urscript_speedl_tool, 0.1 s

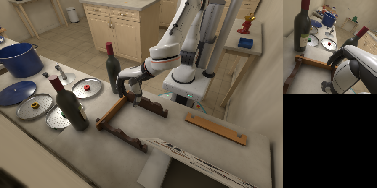R -72 473 436, -12 99 -9, -68 -2 73, 64, tips 21 24 176, 34 109 178, 9 109 178, -14 57 93, -30 55 84. Base. Camera 595, -2 72 70, 100 3 0

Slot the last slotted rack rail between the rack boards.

speedl(in_tool([-0.146, -0.186, -0.047, 0.23, 0.16, 0.71]), a=5)
rq_move(135)
set_thumb([0.000, 0.000, 0.000])
set_index([0.000, 0.000, 0.000])
set_middle([0.000, 0.000, 0.000])
set_ring([0.000, 0.000, 0.000])
set_little([0.000, 0.000, 0.000])
set_base([0.000, 0.000, 0.00])
